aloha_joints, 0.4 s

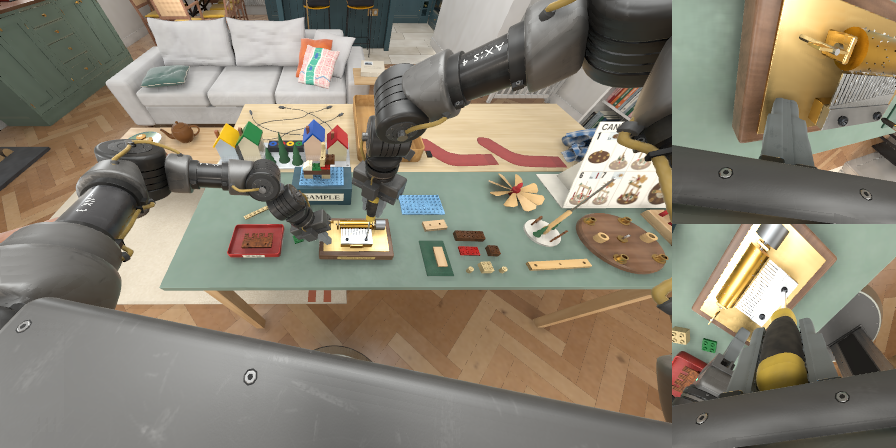R joints 119 -5 -129 97 -46 24 -142, 501 -16 219, 1 0 -100, -46 -89 0, 29. L joints 75 34 -102 105 -45 -10 -18, 486 105 54, 8 -48 -88, 15 -86 48, 0. Torso joints 781. Base. Head 10 54. Camera 120 13 667, 57 10 -81, 17 -98 0
[1.305, 0.602, -1.773, 1.828, -0.780, -0.170, -0.313, 0.00, 2.077, -0.083, -2.249, 1.685, -0.805, 0.419, -2.474, 0.26, 0.781, 0.000, 0.000, 0.000, 0.175, 0.950]

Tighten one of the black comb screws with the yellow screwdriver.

[1.296, 0.594, -1.778, 1.814, -0.774, -0.174, -0.322, 0.00, 2.055, -0.083, -2.248, 1.673, -0.816, 0.407, -2.418, 0.00, 0.780, 0.000, 0.000, 0.000, 0.172, 0.949]
